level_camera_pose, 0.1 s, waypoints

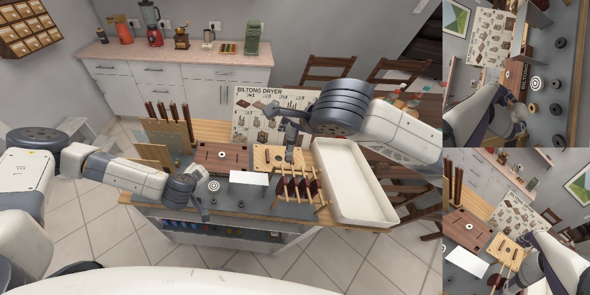R 185 355 323, 0 100 0, 11 0 99, 96, tips 15 -12 123, 21 106 124, 4 106 125, -13 107 122, -28 104 102. L -105 575 312, -38 88 28, -66 -5 -75, 23, tips 15 -21 124, 16 -73 125, 6 -45 63, -10 -43 56, -22 -42 50. Base. Head 6 50. Camera 692, 0 76 65, 100 0 0
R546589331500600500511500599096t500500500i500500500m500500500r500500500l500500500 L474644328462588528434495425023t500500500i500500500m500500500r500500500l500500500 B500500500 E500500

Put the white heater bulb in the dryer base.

L480637336483597517466510406008t501486497i501513497r500501500 E503499
